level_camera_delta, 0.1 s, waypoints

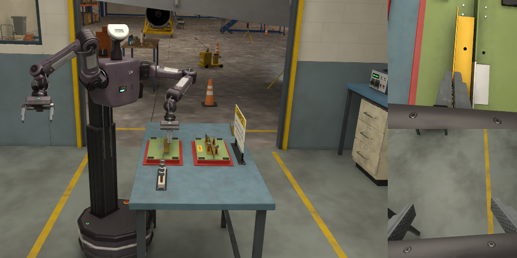R -705 538 1694, 17 60 -78, -97 -1 -22, 110. L -118 782 2110, 2 89 -46, -100 0 -5, 2. Base. Camera 853, 1 31 95, 100 -3 0

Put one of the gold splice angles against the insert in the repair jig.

R500500500500500500500 L501484500500500500499 B500500500
